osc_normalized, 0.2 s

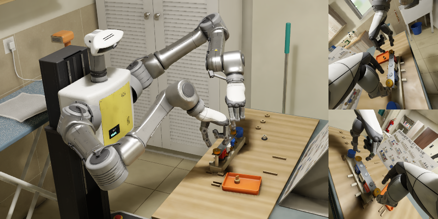R 598 -97 131, 3 2 -100, 85 52 4, 21, tips 14 24 134, 17 77 135, 6 47 80, -11 43 72. L 596 56 132, 2 -4 -100, -45 89 -5, 28, tips 14 -20 134, 16 -82 135, 7 -47 80, -11 -43 71. Base. Camera 1183 -1477 954, -45 79 -42, 88 47 -6

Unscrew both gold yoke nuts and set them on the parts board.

[-0.001, -0.001, -0.047, 0.000, 0.001, 0.014, 0.66, -0.002, 0.018, 0.000, 0.004, -0.015, 0.001, 0.000, 0.000, 0.000, 0.000, 0.000, -0.007, 0.000, -0.001, -0.048, 0.000, 0.002, 0.014, 0.57, 0.007, -0.031, 0.000, 0.006, 0.019, 0.000, 0.000, 0.000, 0.000, 0.000, 0.000, 0.000, 0.000, 0.000, 0.000]
